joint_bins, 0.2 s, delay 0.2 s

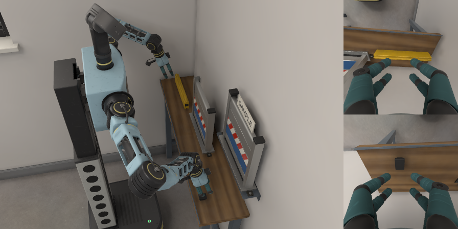R joints 77 85 -118 124 42 -48 -25, 379 -347 87, 34 -3 -94, 9 100 0, 40, tips 18 -28 131, 19 28 131, -19 27 131, -19 -27 131. L joints 72 98 -91 130 67 -58 -51, 391 377 192, 32 0 -95, -1 100 0, 38, tips 19 27 131, 19 -27 131, -19 -28 131, -19 27 131. Torso joints 761. Base. Camera 56 -1093 1309, 17 70 -69, 97 -25 -1

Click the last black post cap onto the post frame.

125 139 127 132 124 130 131 90 128 128 128 128 128 128 128 128 128 128 128 128 128 128 128 128 128 128 128 87 128 128 128 128 128 128 128 128 128 128 128 128 128 128 128 135
